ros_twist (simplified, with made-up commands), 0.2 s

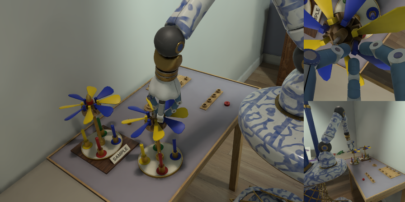R 337 334 229, 19 2 -98, -98 -7 -19, 16, tips 0 -15 146, 15 8 146, -15 7 147. Base. Camera -152 776 761, 62 -52 -59, -69 -71 -10

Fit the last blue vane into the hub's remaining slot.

twist: {linear: {x: 0.005, y: 0.000, z: 0.038}, angular: {x: -0.02, y: 0.11, z: 0.00}}
gripper: {position: 0.008}
thumb: {thumb_x: 0.000, thumb_y: 0.023, thumb_z: 0.005}
index: {index_x: -0.018, index_y: -0.010, index_z: 0.000}
middle: {middle_x: 0.027, middle_y: -0.010, middle_z: 0.000}
cmd_vel: {linear: {x: 0.000, y: 0.000}, angular: {z: 0.00}}
